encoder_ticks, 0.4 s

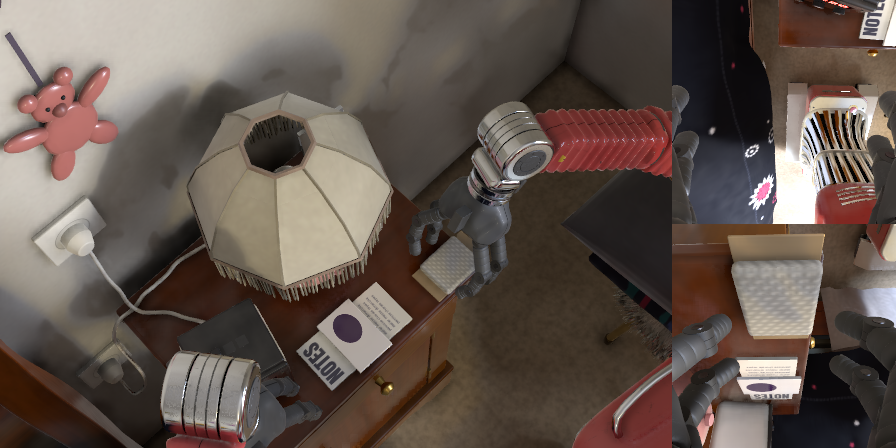R joints 95 38 -51 109 -86 95 67, 570 -97 709, 0 44 -90, -100 0 0, 71, tips 18 -44 146, 18 43 146, -18 43 147, -18 -43 147. L joints 158 50 -98 98 -58 110 -37, 522 268 909, 0 0 -100, 0 -100 0, 126, tips 18 74 147, 18 -74 147, -18 -74 147, -18 74 147. Torso joints 90. Camera 275 285 1941, 33 -23 -91, -69 -72 -6
3133,2485,1463,3285,1067,3131,2806,71,18,-44,146,18,43,146,-18,43,147,-18,-43,147,3846,2612,936,3167,1387,3302,1623,126,18,74,147,18,-74,147,-18,-74,147,-18,74,147,90

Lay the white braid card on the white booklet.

3114,2491,1456,3286,1050,3116,2797,72,18,-44,146,18,44,146,-18,44,147,-18,-44,147,3846,2612,936,3167,1387,3302,1623,126,18,74,147,18,-74,147,-18,-74,147,-18,74,147,90
